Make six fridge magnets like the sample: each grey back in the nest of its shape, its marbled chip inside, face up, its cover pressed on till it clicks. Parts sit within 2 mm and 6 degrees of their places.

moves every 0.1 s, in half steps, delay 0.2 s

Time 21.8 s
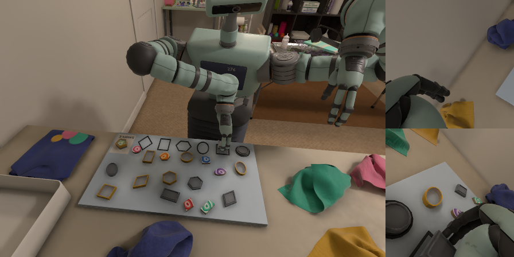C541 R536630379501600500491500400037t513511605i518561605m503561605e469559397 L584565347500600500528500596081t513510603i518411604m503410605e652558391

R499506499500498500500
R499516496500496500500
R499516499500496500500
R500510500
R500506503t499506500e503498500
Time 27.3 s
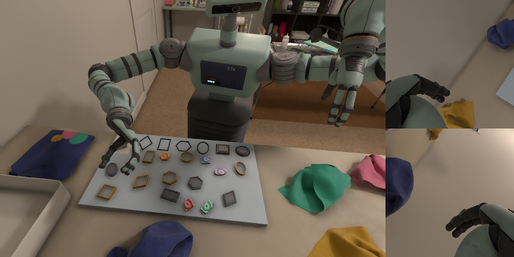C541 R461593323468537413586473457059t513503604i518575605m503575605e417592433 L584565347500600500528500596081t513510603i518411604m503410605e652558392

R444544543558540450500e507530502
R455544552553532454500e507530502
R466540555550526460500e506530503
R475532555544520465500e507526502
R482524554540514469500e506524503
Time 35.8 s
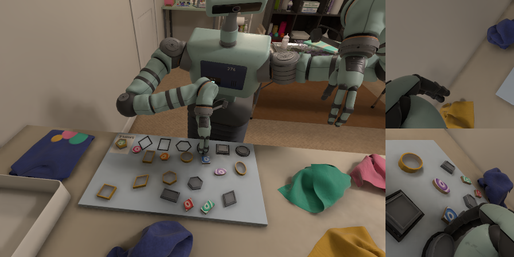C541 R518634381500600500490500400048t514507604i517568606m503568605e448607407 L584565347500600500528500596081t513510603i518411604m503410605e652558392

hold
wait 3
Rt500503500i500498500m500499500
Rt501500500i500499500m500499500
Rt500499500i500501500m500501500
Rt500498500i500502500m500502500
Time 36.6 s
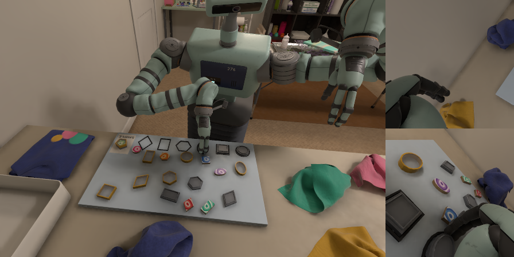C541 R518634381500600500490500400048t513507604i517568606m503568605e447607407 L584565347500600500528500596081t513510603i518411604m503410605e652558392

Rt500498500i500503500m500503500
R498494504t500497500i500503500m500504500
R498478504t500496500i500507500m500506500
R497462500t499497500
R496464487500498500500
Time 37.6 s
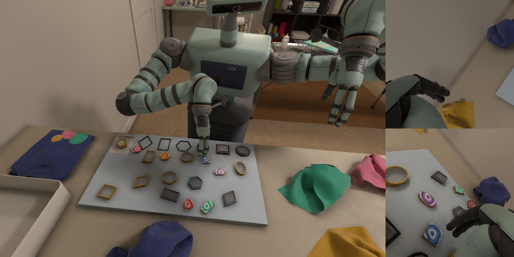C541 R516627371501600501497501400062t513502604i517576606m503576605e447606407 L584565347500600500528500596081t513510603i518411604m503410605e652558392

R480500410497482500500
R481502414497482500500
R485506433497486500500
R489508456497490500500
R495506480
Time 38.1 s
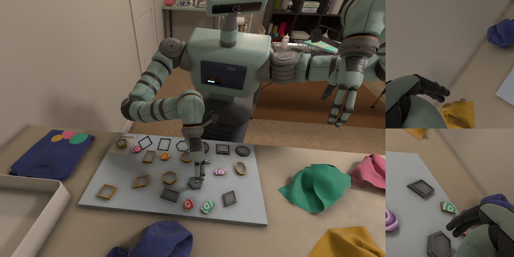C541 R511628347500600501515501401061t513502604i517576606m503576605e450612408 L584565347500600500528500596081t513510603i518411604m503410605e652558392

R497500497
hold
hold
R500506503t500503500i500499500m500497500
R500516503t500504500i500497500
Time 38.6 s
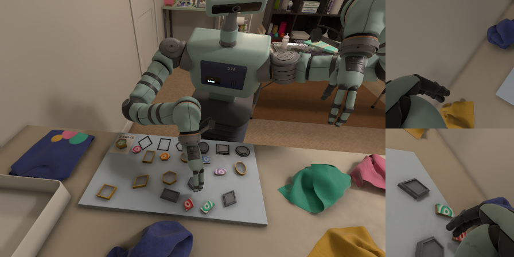C541 R510629342500600500518500402061t513502604i517576606m503576605e451613408 L584565347500600500528500596081t513510603i518411604m503410605e652558392

R500520503497500500500
R500518503t500503500i500499500
R500512503t500505500i500498500m500498500
R500508503t500501500i500501500m500499500
R500504503t500499500i500499500
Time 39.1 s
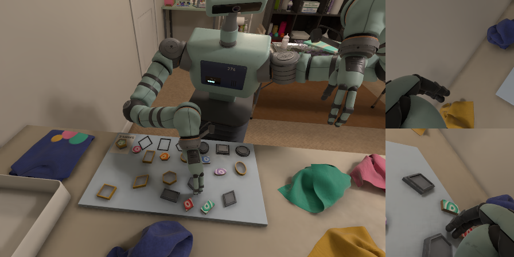C541 R510634342500600499518499402055t513506604i517574606m503573605e451616409 L584565347500600500528500596081t513510603i518411604m503410605e652558392

hold
hold
Rt500504500i500496500m500495500
hold
Rt500505500m500495500
Ri500496500m500495500
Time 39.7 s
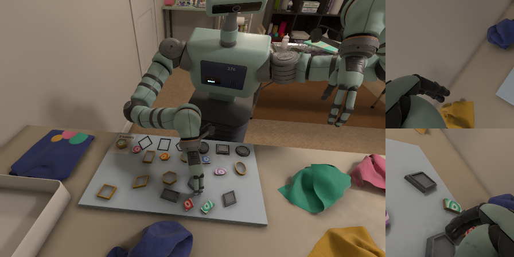C541 R510635342500600499518499402050t513508604i517572606m503570605e451616410 L584565347500600500528500596081t513510603i518411604m503410605e652558392

Rt500505500i500496500m500495500
Ri500496500m500495500
Ri500495500m500498500
Rt501500500i500495500m500501500
Ri500495500
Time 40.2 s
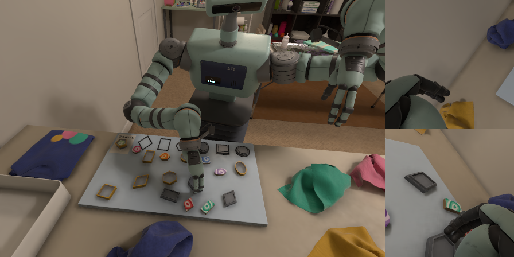C541 R510635342500600499518499402043t512510605i517567606m503564605e451616410 L584565347500600500528500596081t513510603i518411604m503410605e652558392

Ri500494500
Rt500502500i500498500m500499500
Rt500506500i500496499m500498500
hold
Rm500498500
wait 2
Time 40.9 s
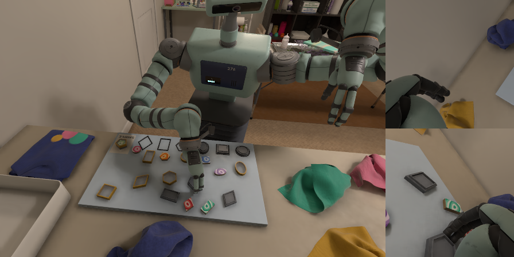C541 R510635342500600499518499402041t513510605i517563605m503564605e451617410 L584565347500600500528500596081t513510603i518411604m503410605e652558392

R499496501
R499488501
R497478503500500500500
R497468503
R497466511500496500500
R493468528500486500500
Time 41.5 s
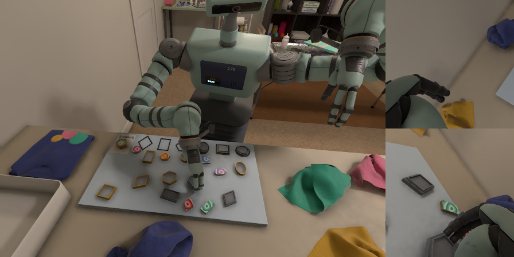C541 R510632342500600500518500402040t513510605i517563605m503564605e451615409 L584565347500600500528500596081t513510603i518411604m503410605e652558392

R486478553500474500500e468508521
R478488580500460500500
R473496595501448499500
R471498599503446500500
R473500601501446501500e448516561
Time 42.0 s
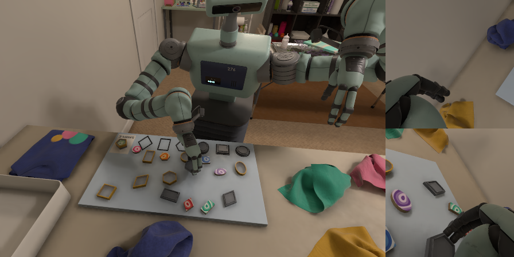C541 R507627356500600499541499409040t513511605i517563605m503564605e444615413 L584565347500600500528500596081t513510603i518411604m503410605e652558392

R473504601500446500500e453520564
R478508588501452499500e461518558
R484512563503466500500e477514543
R490510536503480500500
hold
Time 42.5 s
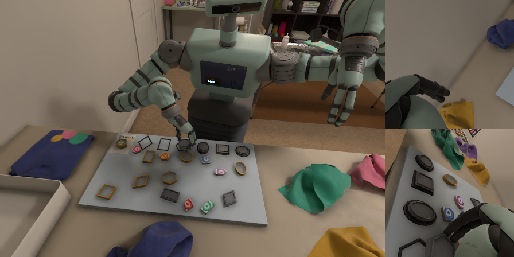C541 R501628379501600499576499435040t512511605i517563605m503564605e429620430 L584565347500600500528500596081t513510603i518411604m503410605e652558392

R500500506
R500498503
hold
R499502501500498500500
R500512500501496501500
R501516501
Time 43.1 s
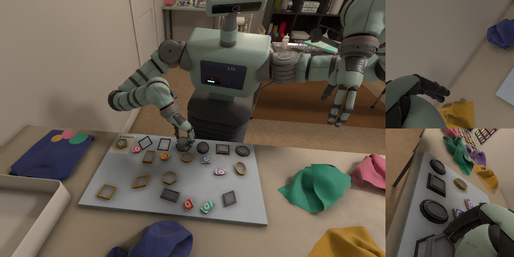C541 R499630384501600500582499442040t512511605i517563605m503564605e428621434 L584565347500600500528500596081t513510603i518411604m503410605e652558392

R501512501
R500508500
R499504501
R500502503
hold
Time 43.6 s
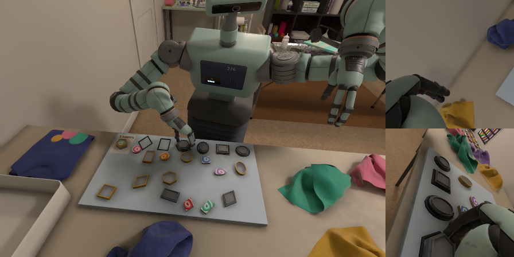C541 R500634383500600501582500443040t512511605i517563605m503564605e429623435 L584565347500600500528500596081t513510603i518411604m503410605e652558392

hold
Ri500498500
Rt500502500i500499500m500499500
Rt500499500i500501500m500501500
Rt500498500i500501500m500502500
Rt500498500i500502500m500503500
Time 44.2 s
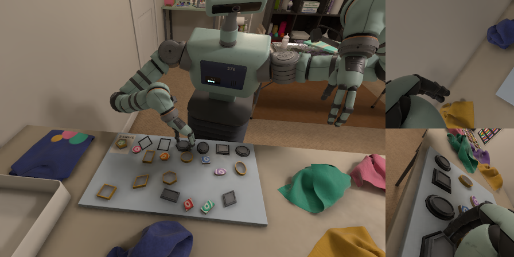C541 R500634383500600500582500443040t513510605i517564605m503564605e429623435 L584565347500600500528500596081t513510603i518411604m503410605e652558392

R499494501t500497500i500503500m500504500
R499480501t500496500i500504500m500506500
R500464500t500499500i500505500m500506500
R498462489497508500500i500504500m500504500
R496472471499520499500e505486479
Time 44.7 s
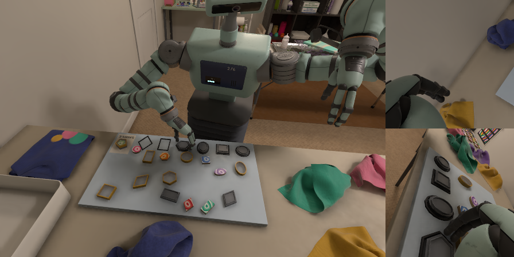C541 R499633383500600501582500443047t512507605i517567605m503567605e428622434 L584565347500600500528500596081t513510603i518411604m503410605e652558392

R492484450500538500500e514492474
R488492430500552500500e520492468
R487496423500558500500e523492466
R487498420499558501500
R487498420499558501500
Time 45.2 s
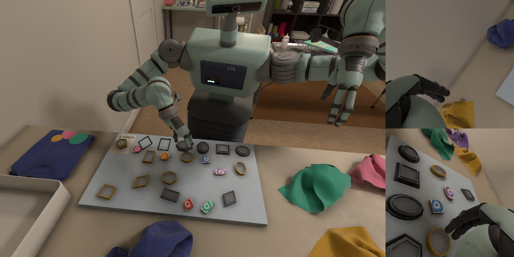C541 R498627375500600500569500427051t512507605i518571605m503571605e430617428 L584565347500600500528500596081t513510603i518411604m503410605e652558392

R488498422497558500500
R487498420497558500500
R487496420497558500500
R488498422499560501500
R486502426499556501500e557488456
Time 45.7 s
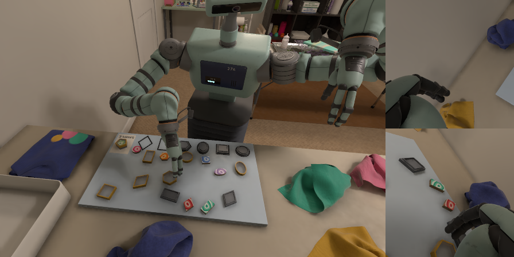C541 R494627350500600501515501401051t512507605i518571605m503571605e438612416 L584565347500600500528500596081t513510603i518411604m503410605e652558392

R490506441496544501500
R493510463496530501500
R496506484499514501500
hold
hold
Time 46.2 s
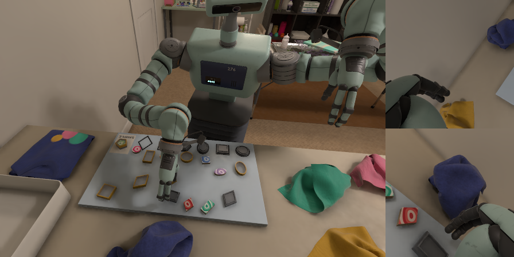C541 R491629332500600500471500404051t512507605i518571605m503571605e450609407 L584565347500600500528500596081t513510603i518411604m503410605e652558392

R498506504t500502500i500497500m500497500
R500516503499500499500t500504500i500496500m500495500
R499518501
R499518501499500501500t500500499i500499500m501500500
R500514503t500504500i500497500m500499500
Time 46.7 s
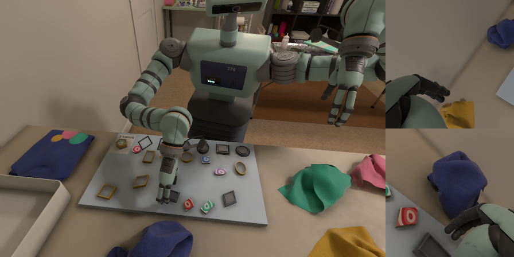C541 R491631331500600500470500405049t512508605i517569605m503570605e450610407 L584565347500600500528500596081t513510603i518411604m503410605e652558392

R500510503t500501500i500499500
Rt500503500i500498500
R498500504t500501500i500501500
hold
hold
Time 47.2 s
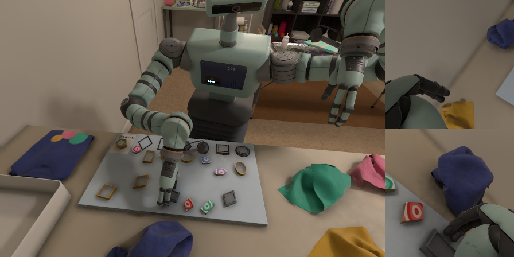C541 R491635331499600499470499405042t513511605i517566605m503567605e450612408 L584565347500600500528500596081t513510603i518411604m503410605e652558392

Rt500503500i500497500m500497500
R499498501t500505500i500495500m500495500
hold
Rt500505500i500495500m500495500
Rt500505500i500495500m500495500
Ri500495500m500495500
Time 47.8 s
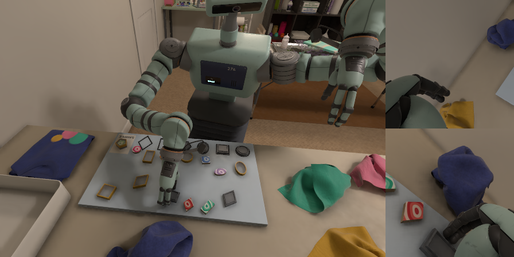C541 R491635331500600500470499405036t513513605i517563605m503563605e450612408 L584565347500600500528500596081t513510603i518411604m503410605e652558392

Rt500505500i500494500m500495500
Rt500501500i500494500m500495500
Rt500503500i500498500m501500500
Rt500506499i500497499m500500499
Rt500507499i500498499
Rt500509499i500496499m500497500
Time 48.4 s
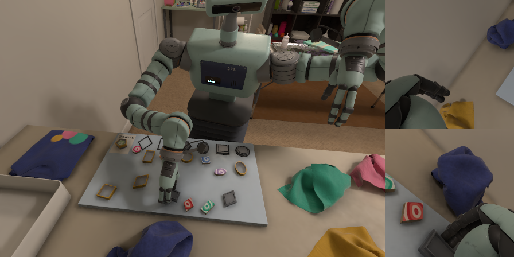C541 R491635331500600499470499405029t513515605i517557606m503557606e450612408 L584565347500600500528500596081t513510603i518411604m503410605e652558392

Rm500497500
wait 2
R499492501
R499484501
R500472503
R500466506501498499500
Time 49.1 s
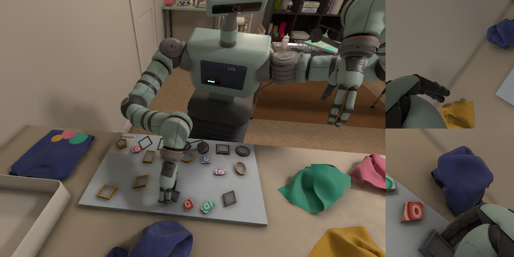C541 R491635331500600500470499405028t513516605i518557606m503557606e450612408 L584565347500600500528500596081t513510603i518411604m503410605e652558392

R497468514501490499500
R495472527500480500500
R491484543500462500500
R486494559500446500500
R486496564500442500500
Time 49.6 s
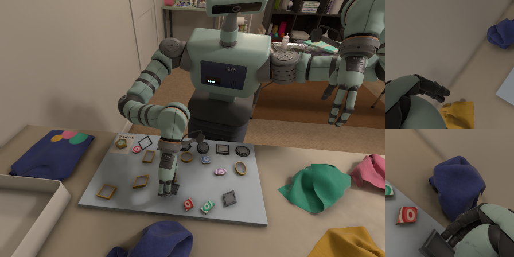C541 R491627334500600500477500403028t513516605i518557606m503557606e447609408 L584565347500600500528500596081t513510603i518411604m503410605e652558392

R486498564500440500500
R486498564501438499500
R486498564501440499500
R486498564501440499500
R487498566503440500500e473510541
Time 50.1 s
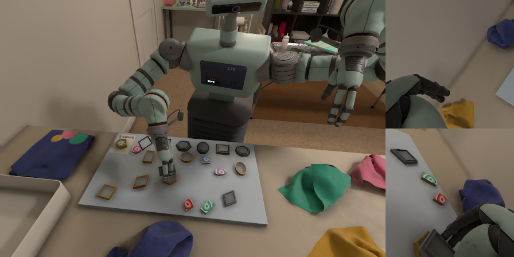C541 R487627350500600499531499405028t513516605i518557606m503557606e433613421 L584565347500600500528500596081t513510603i518411604m503410605e652558392

R487498566501440501500e479510536
R486498564500440500500e479506533
R487498563501440499500e480502529
R487498563503440500500e485498525
R486502564503438500500e488498522
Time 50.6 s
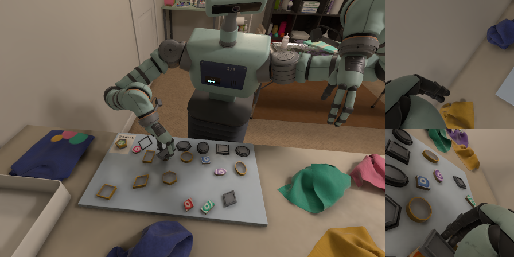C541 R484627366499600499574500432028t513516605i518557606m503557606e425615433 L584565347500600500528500596081t513510603i518411604m503410605e652558392

R487506563503442500500
R491510549501454499500
R494510532501470499500
R496506517501484501500t501507499m500497499
hold
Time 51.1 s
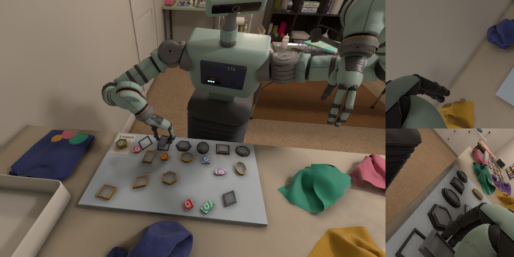C541 R481629384500600499599500484028t513516605i518557606m503557606e421615440 L584565347500600500528500596081t513510603i518411604m503410605e652558392

hold
R503508500501500499500
R506516500501498499500
R504516502
R501512501
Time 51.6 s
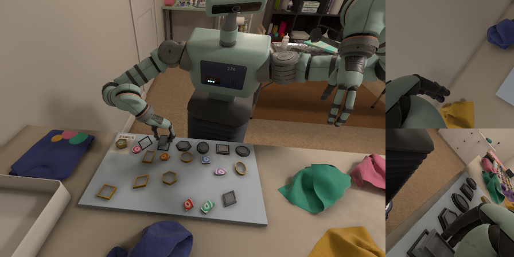C541 R481631385500600500600500491028t513516605i518557606m503557606e421615440 L584565347500600500528500596081t513510603i518411604m503410605e652558392

R500508503
R500504503
hold
hold
Rt500504500i500498500m500499500
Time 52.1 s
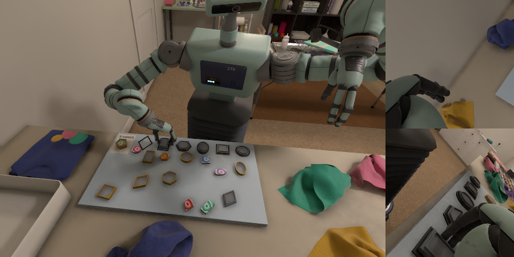C541 R481634385500600500600500492028t513516605i518557606m503557605e422618441 L584565347500600500528500596081t513510603i518411604m503410605e652558392

Rt499500500i500500501m500500501
Rt500499500i500501500m500501500
Rt500499500i500502500m500502500
Rt500498500i500503499m500503500
R500496500t500497499i500504499m500504500
R501480501t500492499i500510499m500513500
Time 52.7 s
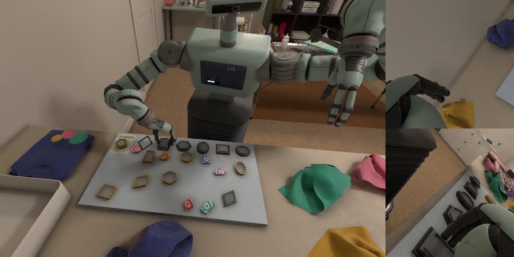C541 R481634385500600500600500492030t513514605i518558606m503557605e422618441 L584565347500600500528500596081t513510603i518411604m503410605e652558392

R503464500t500494500i500510500m500513500
R513462488499508501500t500498500m500508500
R530472470500518500500i500503500e519496461
R555484444500532500500e539510445
R574494424500544500500e554512432
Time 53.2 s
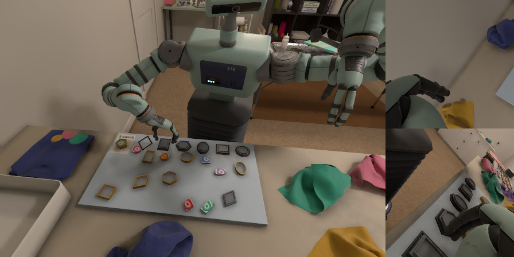C541 R482629384500600500599500490049t513508605i518569605m503570605e421614438 L584565347500600500528500596081t513510603i518411604m503410605e652558392

R583496416499548499500e561508428
R586496416497548500500e568504430
R586496416497550500500e575500431
R583496416497550500500e579496436
R585496415497550500500e588490439
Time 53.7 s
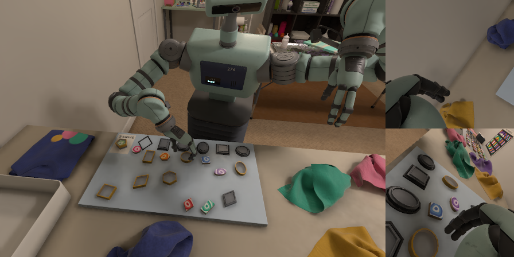C541 R502627364500600501588501453047t513509605i518569605m503570605e436615420 L584565347500600500528500596081t513510603i518411604m503410605e652558391

R585496415496550498500
R585498418496550498500
R582500420497548500500
R562504438496538501500
R540510461496524501500
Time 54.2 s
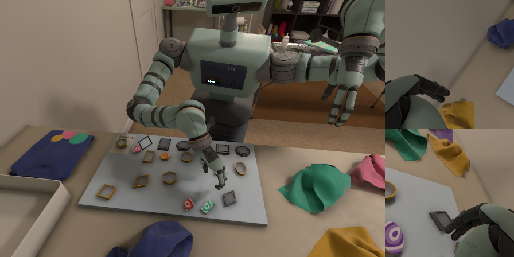C541 R525627339500600502557501418047t513509605i518569605m503570605e460610403 L584565347500600500528500596081t513510603i518411604m503410605e652558392

R518506484497512500500
R503500497
hold
hold
R500514503499500499500
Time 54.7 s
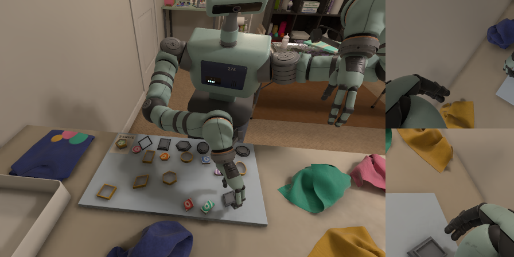C541 R535629329500600501539501408047t513509605i518569605m503570605e473606398 L584565347500600500528500596081t513510603i518411604m503410605e652558391

R500530503496502498500
R500526503
R498514504
hold
hold
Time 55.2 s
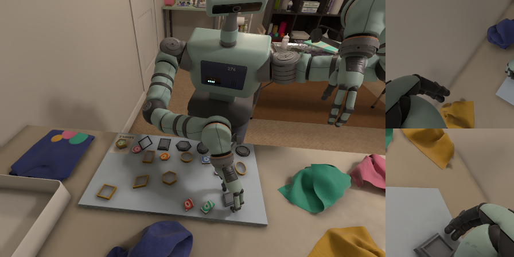C541 R535634329501600499539499408047t513509605i518569605m503570605e472610400 L584565347500600500528500596081t513510603i518411604m503410605e652558392

R499500501
hold
Rt500503500i500497500m500497500
R499498501500500500500t500505500i500495500m500495500
Ri500495500
Rt500505500i500495500m500495500
R498498504t500505500i500495500m500495500
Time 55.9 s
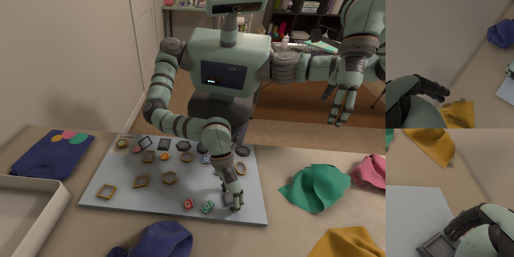C541 R535635329500600499539499408045t513510605i518567605m503567605e473610400 L584565347500600500528500596081t513510603i518411604m503410605e652558392

Ri500495500m500495500
Rt500505500i500495500m500495500
Ri500495500m500495500
Rt500501500i501500500m500497500
Rt500505499i500498499m500499499
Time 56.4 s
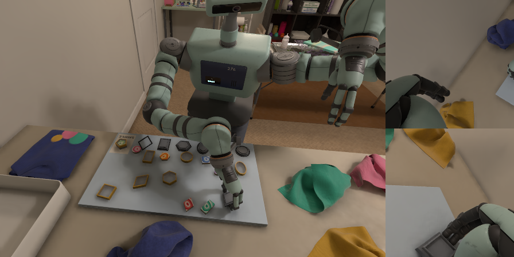C541 R535635329500600499539499408035t513513605i518560605m503560605e472610400 L584565347500600500528500596081t513510603i518411604m503410605e652558392

Rt500506499i500498499
Rt500507499i499496499
Rm501498500
Ri500497500
hold
R499492501500500500500
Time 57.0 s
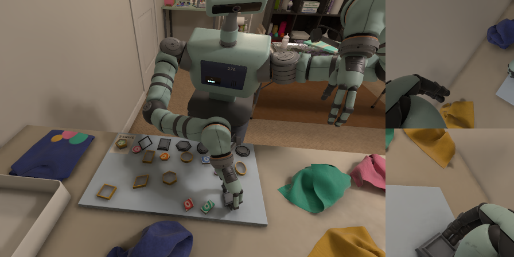C541 R535635329500600499539499408033t513513604i517559605m503560605e472610400 L584565347500600500528500596081t513510603i518411604m503410605e652558392

R499484501
R500472503
R497464506
R484466515500498500500
R468474527500494500500
